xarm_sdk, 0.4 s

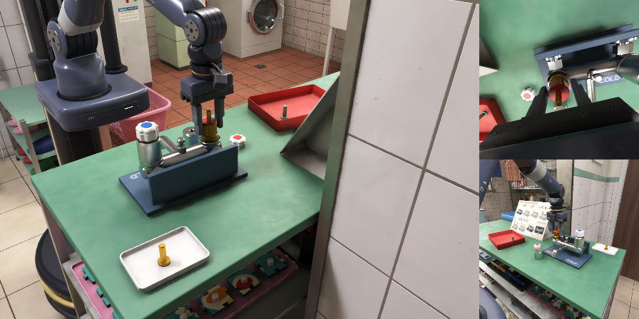R 596 103 123, 0 0 -100, 2 -100 0, 46. Base. Camera 1280 -358 552, -66 53 -54, 63 78 1
arm.set_servo_cartesian([595.8, 103.0, 123.5, -180.0, -0.1, 0.9])
arm.set_gripper_position(359)
base.move(0.0, 0.0, 0.0)

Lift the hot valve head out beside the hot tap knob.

arm.set_servo_cartesian([596.5, 103.1, 121.4, -179.8, 0.3, -15.6])
